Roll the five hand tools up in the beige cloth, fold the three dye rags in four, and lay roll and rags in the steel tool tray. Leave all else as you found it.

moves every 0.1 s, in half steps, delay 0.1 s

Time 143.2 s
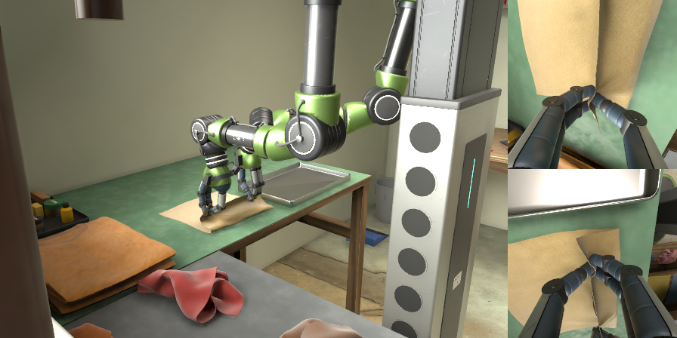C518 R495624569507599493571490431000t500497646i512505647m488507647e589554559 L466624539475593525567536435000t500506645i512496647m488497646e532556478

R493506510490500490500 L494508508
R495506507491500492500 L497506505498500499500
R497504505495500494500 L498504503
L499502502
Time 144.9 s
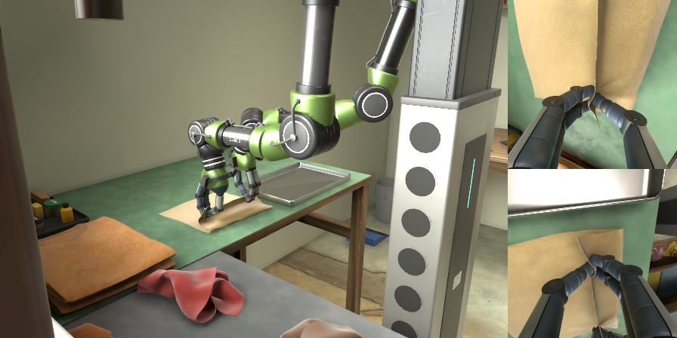C518 R494626571515598485570479432000t500497646i512505647m488507647e583552560 L465626541476594524567534434000t500506645i512496647m488497646e529556481

hold
hold
hold
hold
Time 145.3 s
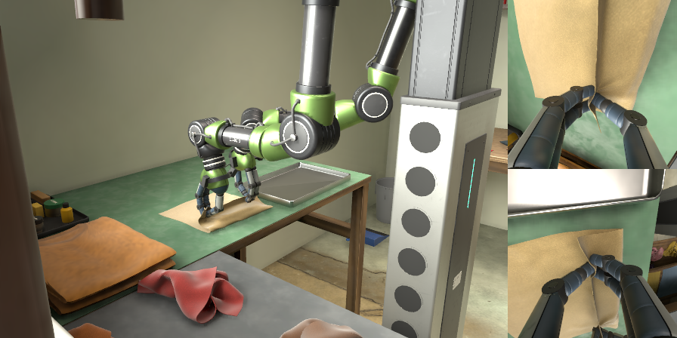C518 R494626571515598485570479432000t500497646i512505647m488507647e583552560 L465626541476594524567534434000t500506645i512496647m488497646e529556481

hold
hold
hold
hold
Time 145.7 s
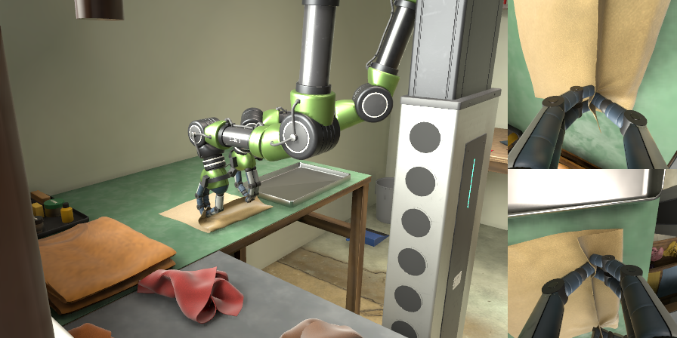C518 R494626571515598485570479432000t500497646i512505647m488507647e583552560 L465626541476594524567534434000t500506645i512496647m488497646e529556481

hold
hold
hold
hold
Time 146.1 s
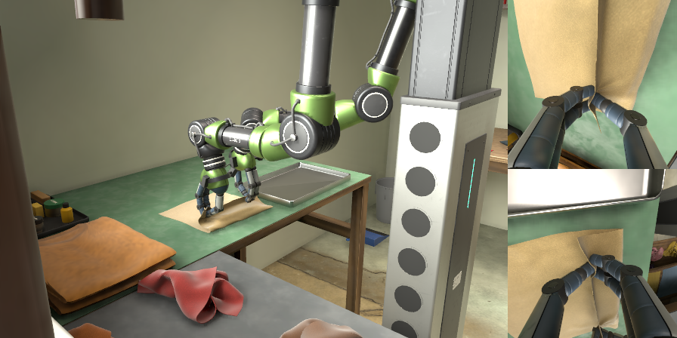C518 R494626571515598485570479432000t500497646i512505647m488507647e583552560 L465626541476594524567534434000t500506645i512496647m488497646e529556481

hold
hold
hold
hold
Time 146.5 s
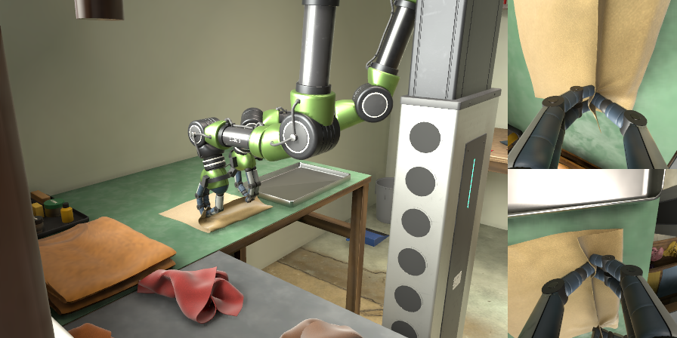C518 R494626571515598485570479432000t500497646i512505647m488507648e583552560 L465626541476594524567534434000t500506645i512496647m488497646e529556481

hold
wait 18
R500500500t500514492i500489494m500489494 L500498500t500488494i500510495m500508496
R499500502t500498497i500503498m500502497 L499496502t500502498i500496498m500495499
R498500503t500485499i500515500m500511499 L498496503t500515500i500485500m500488500
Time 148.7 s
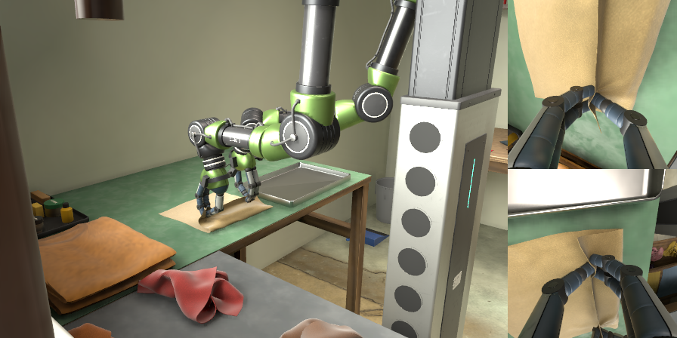C518 R494626571515598485570479432000t500496646i512505647m488507647e583552560 L465626541476594524567534434000t500506645i512496647m488497646e529556481

Rt500479500i500520500m500518500 L498496503t500519501i500479500m500482501
R498500503t500478501i500520501m500518501 Lt500520502i500481501m500479502
R498500503t500487500i500511500 L499496502t500511501i500489500m500486501
R498500503t500495500m500505500 L499496502t500504500m500493500
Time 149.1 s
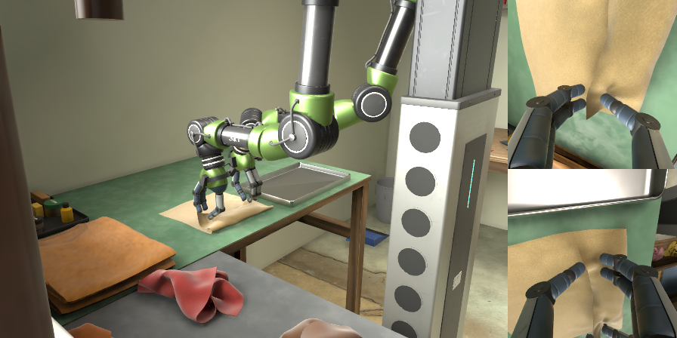C518 R493626571515598485570479432026t500478645i512522647m488521646e582552560 L464626541475594524567534434026t500523645i512478646m488481646e529556481

R498500503i500501500 L498496503i500499500
R498500503
R498500503 L499498504
R498500503 L499496504
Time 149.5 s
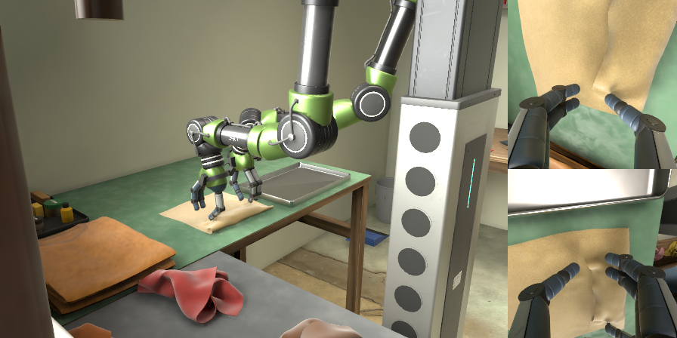C518 R492627572515598485570479432036t500473645i512526647m488526647e581552561 L464625542475594524567534434036t500527645i512474646m488474646e528556482

R498500503 L498496503
R498500503 L498496503
R499500504
L499496502
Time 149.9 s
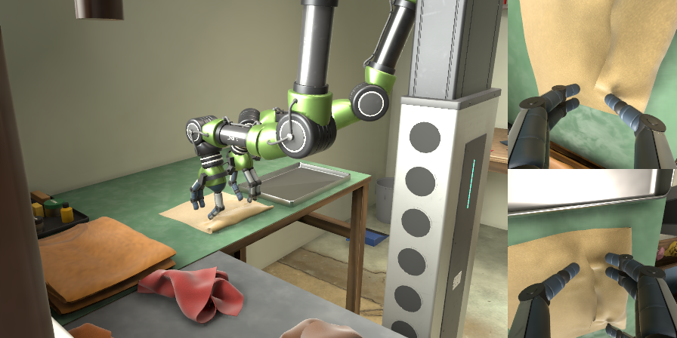C518 R492627572515598485570479432036t500473645i512526647m488526647e580551561 L463625542476594524567534434036t500527645i512474646m488474646e528555482

hold
R500498500
hold
hold
hold
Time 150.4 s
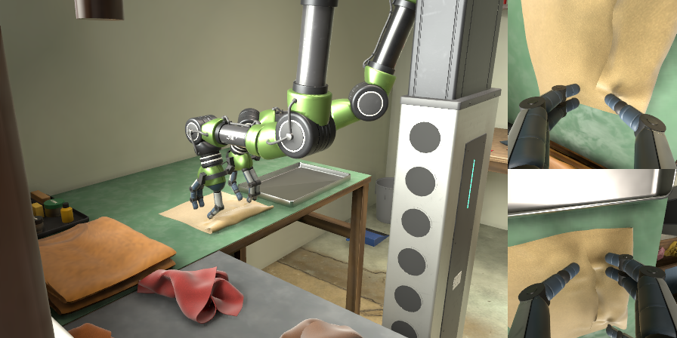C518 R491627573515598485570479432036t500473645i512526647m488526647e580551561 L463625543476594524567534434036t500527645i512474646m488474646e527555482

R502496497t500495500i500504500m500505500 L502496497502500501500
R502492494503500502500t500487500i500513500m500513500 L505490493503500502500
R502484487504500505500t500479500i500521500m500521500 L507480486505498506500
R502476480507500507500t500477500i500524500m500523500 L510470478509498508500
R501472474509500508500 L513466470511498512500
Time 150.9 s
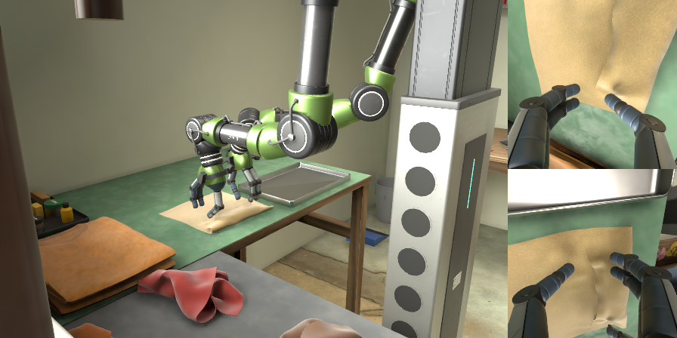C518 R491626572514598486570481431059t500461645i512537647m488537647e581552561 L463623542474593525567536435036t500527645i512474646m488474646e529556481

R500474471510500510500 L513464467513500513500
R498478472509500508500 L515470464513500513500
R497484473507500507500 L516476460511500512500
R497490476505500506500m500501500 L516484455511500512500
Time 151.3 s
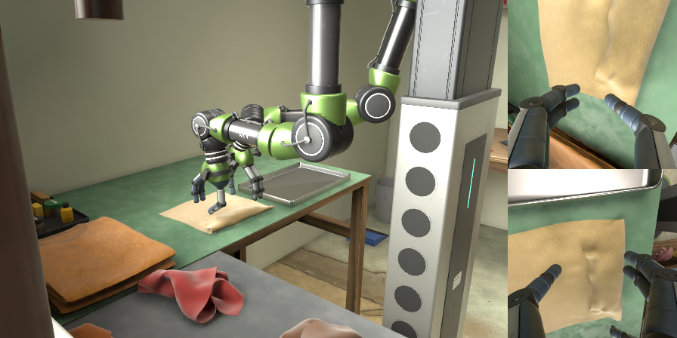C518 R491622568509599492571488431091t500445645i512554647m488553647e584553559 L465618537468590531564545438036t500527645i512474646m488474646e536555474

R497496476 L517488454511500512500
R497498476502500504500 L518492452511500512500
R495498475502500504500 L520492450511500512500
R497500476502500504500 L520494450511500512500
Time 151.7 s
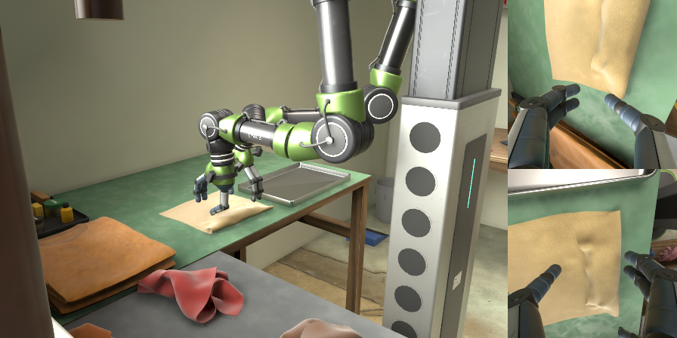C518 R490621564506600494571491430091t500445645i512554647m488554647e585553558 L467616530462585537561553441036t500527645i512474646m488474646e546554468

R497500476503500502500 L520494450511500512500
R497500476503500502500 L518494452509500511500
R497500476503500502500 L513496463507500507500
R500500483502500504500
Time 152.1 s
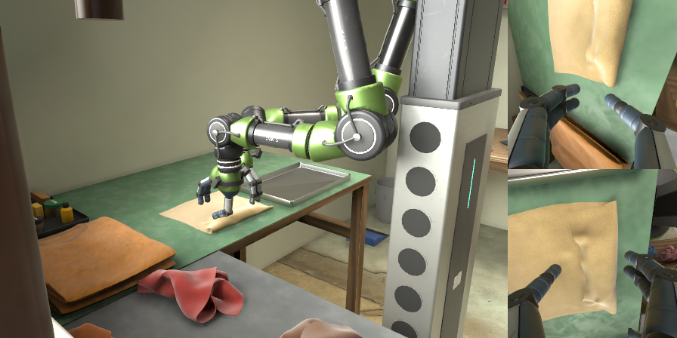C518 R489621560505600496571494430091t500445645i512554647m488554647e584553557 L470615522457580542557560444036t500527645i512474646m488474646e557551463

hold
hold
hold
hold
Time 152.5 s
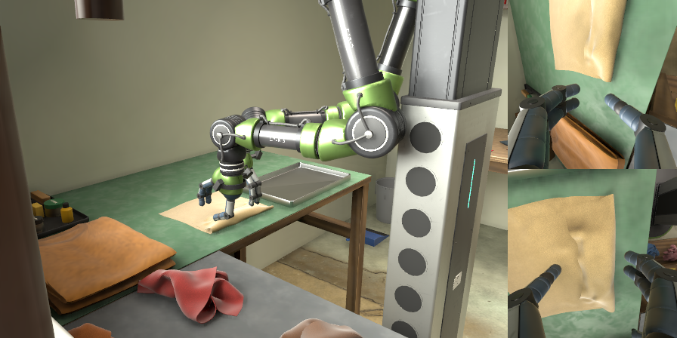C518 R488621558503600497571496430091t500445645i512554647m488554647e585553556 L470615519456579543557562445036t500527645i512474646m488474646e560550463

L503498499
hold
L504496501
hold
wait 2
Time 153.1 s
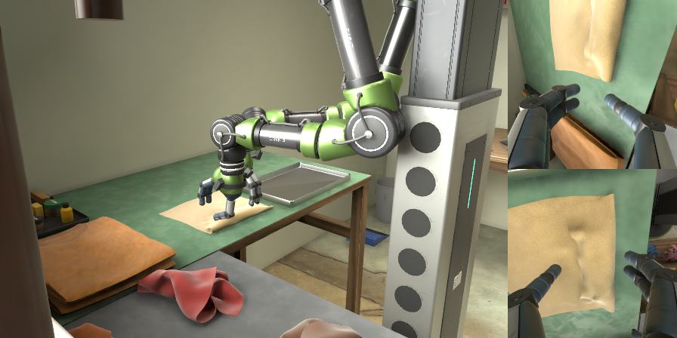C518 R488621558503600497571496430091t500445645i512554647m488554647e585553556 L470614519456579543557562445036t500527645i512474646m488474646e560550463

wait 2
R501498498e498508499 Le504508498
Re500518500 Le504516498
R501496498e500528500 L503498499e504526498
Re503536499 Le504532498
Re502542501 L503496499e504538498
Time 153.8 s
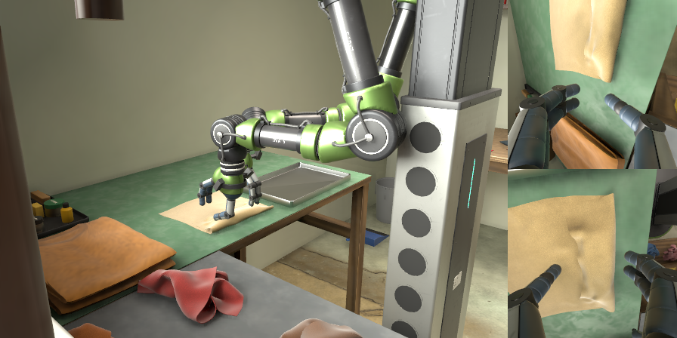C518 R488621558503600497571496430091t500445645i512554647m488554647e585555556 L470614519456579543556562445036t500527645i512474646m488474646e560552463

Re502546501 Le504544498
R502498501e500550500 Le503548499
Re498552499 Le500552500
Re497552501 Le500554500
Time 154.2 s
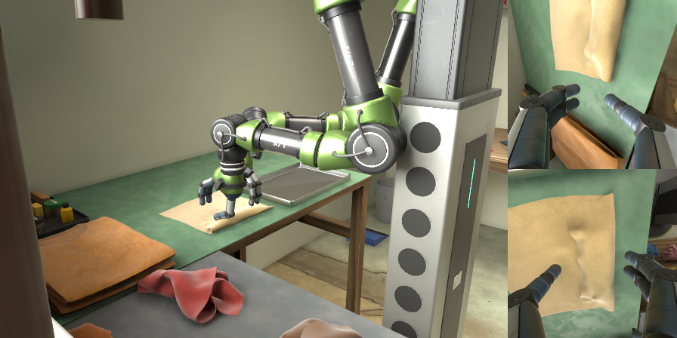C518 R488621558503600497571496430091t500445645i512554647m488554647e585562556 L471614519456579543557562445036t500527645i512474646m488474646e561559462

Re496552499 Le499554502
Re494552498 Le496554502
Re493552500 Le496556502
Re491550499 Le495554504
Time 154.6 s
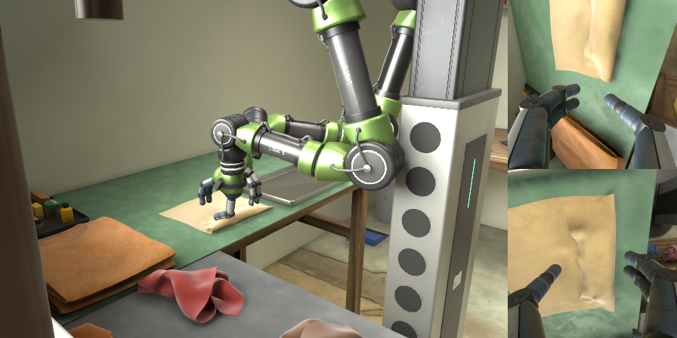C518 R488621558503600497571496430091t500445645i512554647m488554647e585571556 L471614519456579543557562445036t500527645i512474646m488474646e560567463

R503500499e491544499 L500500500e495550504
Re493538500 Le493542503
Re493530500 Le495534504
L503500499
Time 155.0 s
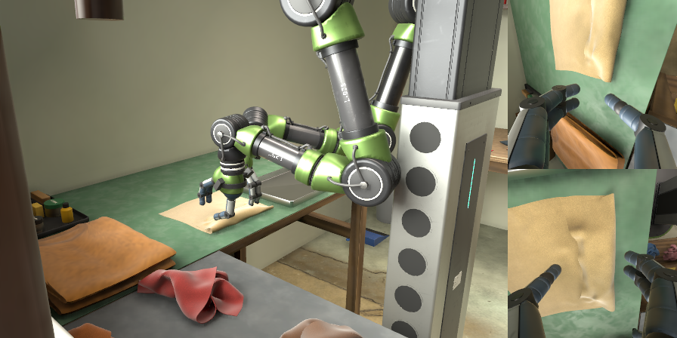C518 R488621558503600497571496430091t500445645i512554647m488554647e584578556 L470614519456579543557562445036t500527645i512474646m488474646e559576463

L503500499
hold
hold
R501504496
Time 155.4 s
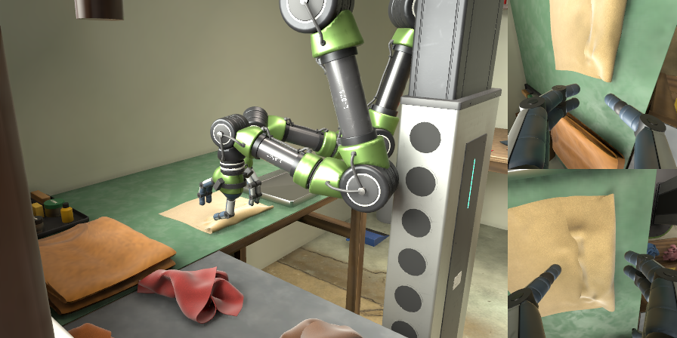C518 R488621558503600497571496430091t500445645i512554647m488554647e584581556 L470614519456579543557562445036t500527645i512474646m488474646e559578464

R498508492502500501500
R497514483503500502500
R494520477505500503500
R495524472505500503500
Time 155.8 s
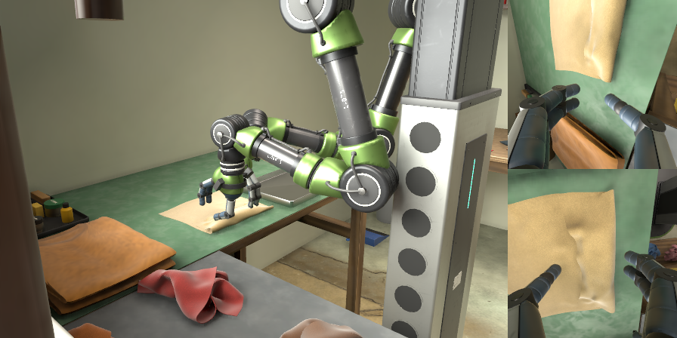C518 R488622556502600498571497430091t500445645i512554647m488554647e584581556 L470614519456579543557562445036t500527645i512474646m488474646e559578463

R495530475504500505500
R496534481
R498536489
R499530494502500501500
